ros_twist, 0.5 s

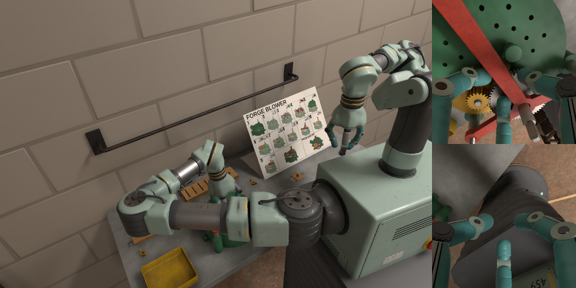R 264 -79 320, 0 0 -100, -93 -37 0, 29, tips 0 -23 146, 20 11 146, -20 11 146. L 347 282 116, -9 -13 -99, 21 -97 11, 35, tips 0 26 147, 21 -13 146, -21 -13 146. Base. Camera -287 462 876, 78 -20 -59, -31 -94 -10

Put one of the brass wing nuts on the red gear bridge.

right_twist: {linear: {x: 0.000, y: 0.000, z: 0.000}, angular: {x: 0.00, y: 0.00, z: 0.00}}
right_gripper: {position: 0.029}
right_thumb: {thumb_x: 0.000, thumb_y: 0.000, thumb_z: 0.000}
right_index: {index_x: 0.000, index_y: 0.000, index_z: 0.000}
right_middle: {middle_x: 0.000, middle_y: 0.000, middle_z: 0.000}
left_twist: {linear: {x: -0.001, y: 0.017, z: 0.060}, angular: {x: 0.02, y: 0.01, z: 0.09}}
left_gripper: {position: 0.036}
left_thumb: {thumb_x: 0.000, thumb_y: 0.000, thumb_z: 0.000}
left_index: {index_x: 0.000, index_y: 0.000, index_z: 0.000}
left_middle: {middle_x: 0.000, middle_y: 0.000, middle_z: 0.000}
cmd_vel: {linear: {x: 0.000, y: 0.000}, angular: {z: 0.000}}
